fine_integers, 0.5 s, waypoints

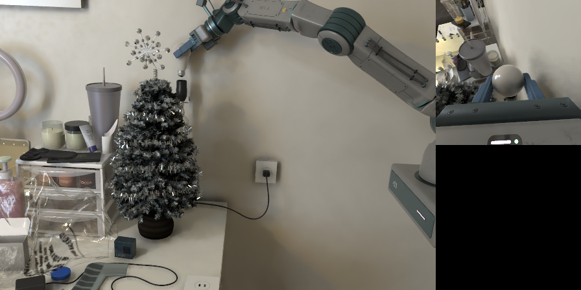R 817 -292 526, 76 -18 -62, -24 -97 -1, 55. Camera 622 1154 668, 5 -96 -29, -100 -6 4
81693,-29247,52630,27256,-3351,13151,5529

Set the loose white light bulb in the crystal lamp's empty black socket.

81535,-29267,52036,27257,-3360,13123,5042
